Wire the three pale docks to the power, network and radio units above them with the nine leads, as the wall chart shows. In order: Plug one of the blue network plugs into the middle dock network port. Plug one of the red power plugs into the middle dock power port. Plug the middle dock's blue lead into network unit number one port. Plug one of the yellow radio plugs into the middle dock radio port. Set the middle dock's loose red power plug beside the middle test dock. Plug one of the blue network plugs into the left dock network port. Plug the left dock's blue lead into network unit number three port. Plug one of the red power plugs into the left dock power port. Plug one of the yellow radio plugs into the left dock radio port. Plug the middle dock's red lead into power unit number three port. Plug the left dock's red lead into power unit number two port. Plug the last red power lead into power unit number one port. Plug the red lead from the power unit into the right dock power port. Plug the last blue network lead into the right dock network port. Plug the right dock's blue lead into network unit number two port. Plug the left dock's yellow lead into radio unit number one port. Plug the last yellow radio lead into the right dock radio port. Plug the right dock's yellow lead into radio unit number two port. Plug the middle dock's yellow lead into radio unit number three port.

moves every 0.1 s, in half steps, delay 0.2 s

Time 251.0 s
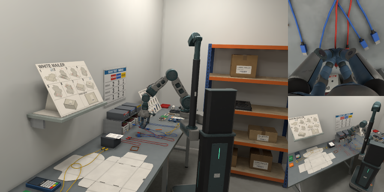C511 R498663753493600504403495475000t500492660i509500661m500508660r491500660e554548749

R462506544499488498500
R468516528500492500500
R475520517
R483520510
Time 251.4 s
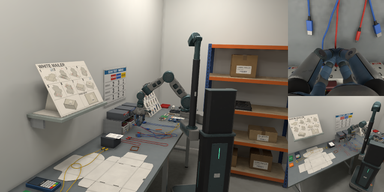C511 R488662764496600501407496464000t500492660i509500661m500507660r491500660e549553756

R491512504
R496504501
hold
hold
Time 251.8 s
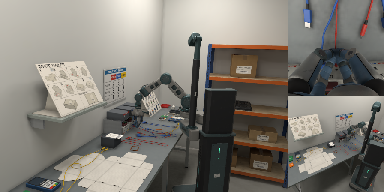C511 R484666767496600501408496462000t500492660i509500661m500507660r491500660e545557757

R497502500
R494504502
R492502503
R492498503501500502500
R494496502502500503500
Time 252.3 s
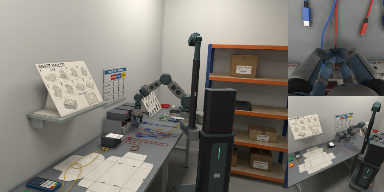C511 R484666767495600502408496462000t500492660i509500661m500507660r491500660e544558758

R494494502501500504500
R496494501501500504500
hold
R496496501
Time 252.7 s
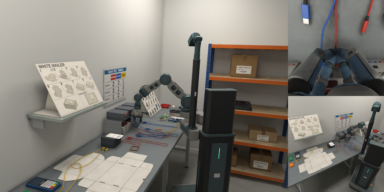C511 R483666767494600502408496462000t500492660i509500661m500507660r492500660e544558757

hold
hold
R494494502503500505500
R492492503503500508500
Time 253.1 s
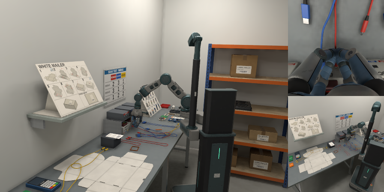C511 R483666767494600502408495462000t500492660i509500661m500507660r492500660e544558757

R488490504503500508500
R483492507502500506500
R479492508502500506500
R479490508503500508500
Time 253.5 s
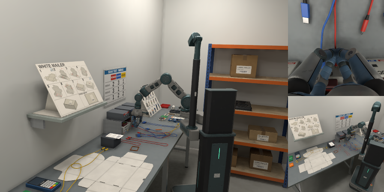C511 R483665767492600503408494462000t500492660i509500661m500507660r492500660e545557757

R479490508
hold
hold
hold
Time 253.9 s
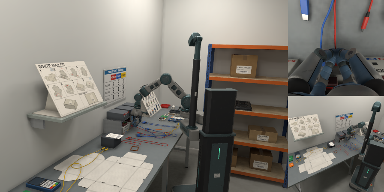C511 R481665768491599504408493462000t500492660i509500661m500507660r492500660e544557757

hold
hold
hold
hold
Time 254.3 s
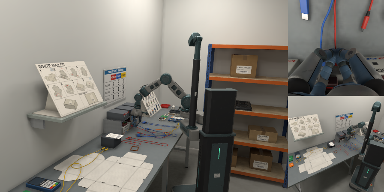C511 R481665768490599504408493462000t500492660i509500661m500507660r491500660e544557757

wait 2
R492494503
R497496500
R502496499
R506498498
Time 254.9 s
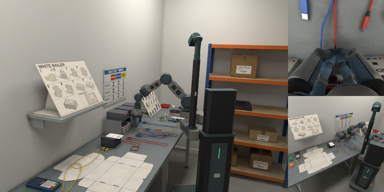C511 R481665768490599504408492462000t500492660i509500661m500507660r491500660e544557757

R508498497
hold
hold
hold
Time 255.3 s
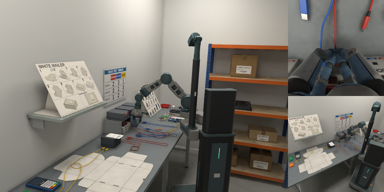C511 R481665768489599505408491462000t500492660i509500661m500507660r491500660e545556757

Rt500541465i445500441m500446442r553500443
Rt500532475i455500458m500457459r543500460
Rt500508491i482500485m500484486r516500486
Rt500491498i506500496m500508497r493500497
Rt500489498i509500497m500511498r490500498
Ri507500499m500510499
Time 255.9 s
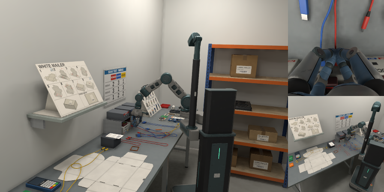C511 R481665768488599505408491462000t500490658i510500659m500509658r490500658e545556757

Rt500496500m500506500
Rm500502501r498500501
R502498499t500498501i503500501m500503501r497500501
R509486496i503500500r498500500
R518472495
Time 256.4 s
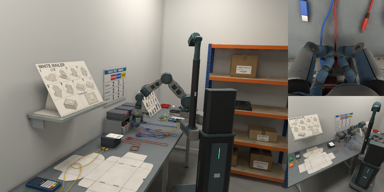C511 R482665767489599505408491462019t500481657i518500657m500519657r481500657e546556757

R532466497501504504500
R544468500503508508500
R565474505505514511500
R581482511508520514500
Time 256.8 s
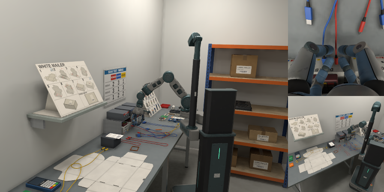C511 R486660767487599505408490463023t500479658i521500657m500521658r479500657e551552756

R591490514510524517500
R588498514512522516500
R573502510508518511500
R553502506506512508500
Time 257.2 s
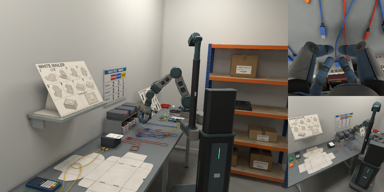C511 R501656769478597513405481475023t500479658i521500657m500521658r479500657e566542754

R530500504
R511500502503502500500
hold
hold
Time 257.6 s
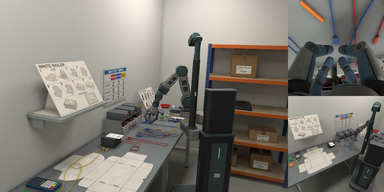C511 R513656771472594520405475483023t500479658i521500657m500521658r479500657e576539753

R502520499499496498500
R502540499499492498500
R500550500500490500500
R500550500500490500500
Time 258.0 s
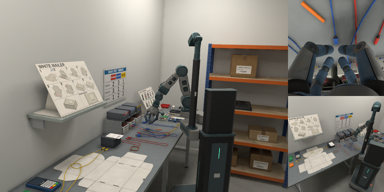C511 R513658771472594520405476482023t500479658i521500657m500521658r479500657e575539753

R501542502500492500500
R501530502
R500522500
R502520499
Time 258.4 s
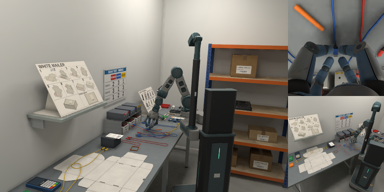C511 R513668771471594518406476476023t500479658i521500657m500521658r479500657e565543755

R500512500
Rt500504500i496500500m500494499r504500500
Rm500494500
Rt500504501i497500501r504500501
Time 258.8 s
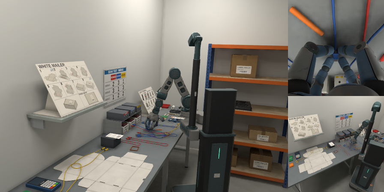C511 R513672771471594518406476475022t500481657i520500657m500521658r479500657e561545755

Rt500503501i497500501m500495500r505500500
Ri497500501m500494500r505500500
Rt500498500i496500500m500499499r501500499
Ri496500500m500500499
